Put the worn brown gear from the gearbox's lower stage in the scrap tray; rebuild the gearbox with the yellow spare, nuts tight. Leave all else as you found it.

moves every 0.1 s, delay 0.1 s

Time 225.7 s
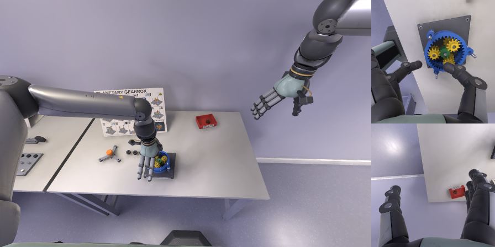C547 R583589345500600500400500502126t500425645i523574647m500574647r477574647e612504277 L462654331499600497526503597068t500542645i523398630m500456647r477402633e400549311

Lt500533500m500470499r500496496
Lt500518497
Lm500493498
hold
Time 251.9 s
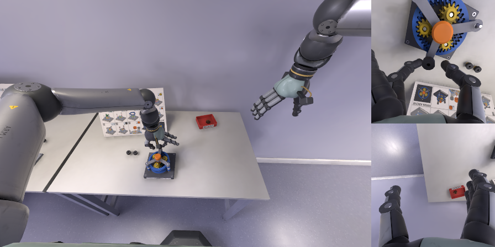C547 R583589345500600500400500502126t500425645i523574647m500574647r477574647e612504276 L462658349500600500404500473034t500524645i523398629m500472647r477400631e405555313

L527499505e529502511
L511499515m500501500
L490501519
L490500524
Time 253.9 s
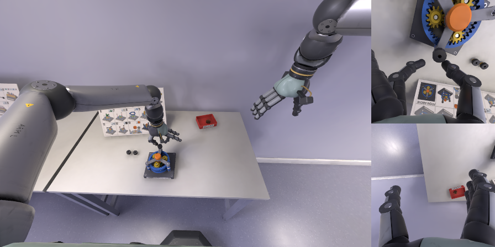C547 R583589345500600500400500502126t500425645i523574647m500574647r477574647e612504276 L461658358500600499404499472030t500525645i523398629m500477646r477399631e408554315

L509498479
L509499473
L502500472m500505499
L515500486m500507499
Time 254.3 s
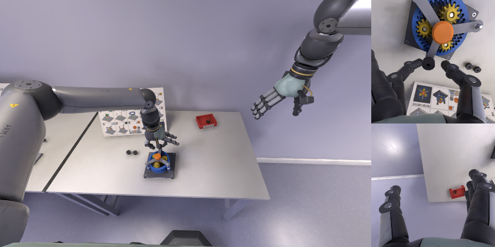C547 R583589345500600500400500502126t500425645i523574647m500574647r477574647e612504276 L462658349500600500404500472035t500525645i523398629m500472647r477399631e405554313

L528499505
L511500515m500501500
L491500519
L491500523
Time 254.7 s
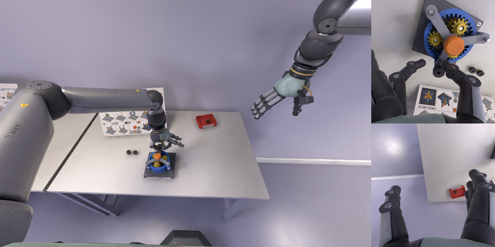C547 R583589346500600500400500502126t500425645i523574647m500574647r477574647e611504277 L467658352499600499404499472029t500525645i523398629m500478646r477399631e411555316

L497499524
L484499509e496497499
L471499493e476495493
L487499483e483498495
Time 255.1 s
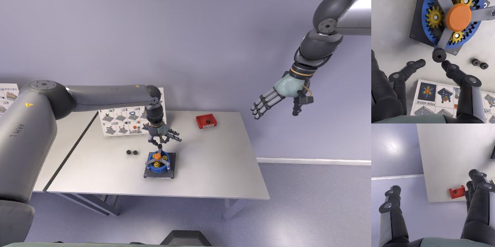C547 R583590345500600500400500502126t500425645i523574647m500574647r477574647e612504276 L461659358500600499404499472030t500525645i523398629m500478646r477399631e408554315

L508499479
L509499473
L503500471
L515499486m500506499
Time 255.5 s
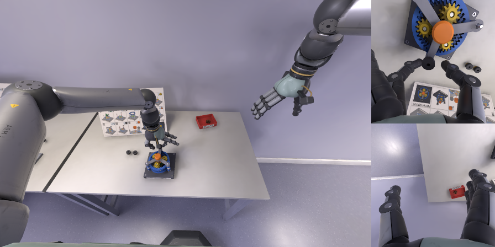C547 R583589345500600500400500502126t500425645i523574647m500574647r477574647e612504276 L462658349500600500404500472035t500525645i523398629m500472648r477399631e405554313

L528499504m500505499
L511500515m500501500
L490501519
L491500523
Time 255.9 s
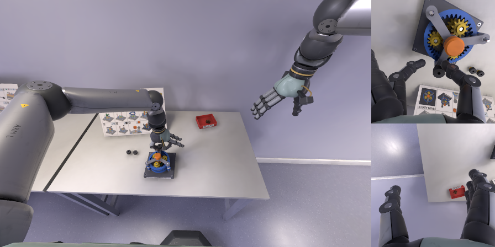C547 R583589346500600500400500502126t500425645i523574647m500574647r477574647e611504277 L467658352499600499404499472030t500525645i523398629m500478647r477399631e411555316

L501499525
L505498516
Le508497503
hold
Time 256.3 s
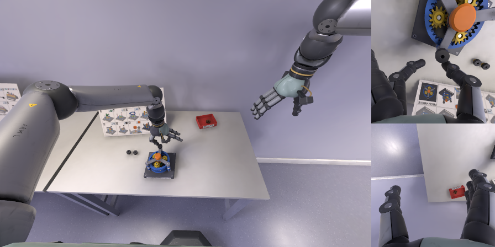C547 R583589345500600500400500502126t500425645i523574647m500574647r477574647e612504276 L468658360500600499404500473030t500525645i523398629m500477647r477399631e416555317

hold
hold
hold
L499500499
